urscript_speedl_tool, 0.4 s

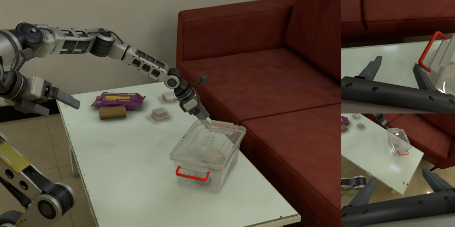R -289 528 1147, 61 64 47, 78 -39 -48, 110. L 118 845 1705, 59 81 0, -1 1 -100, 76. Camera 1338, -1 43 90, 100 2 0

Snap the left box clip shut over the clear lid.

speedl(in_tool([0.000, 0.000, 0.000, 0.00, 0.00, 0.00]), a=5) # right
rq_move(0) # right
speedl(in_tool([0.031, 0.015, -0.057, 0.00, 0.00, 0.00]), a=5) # left
rq_move(79) # left
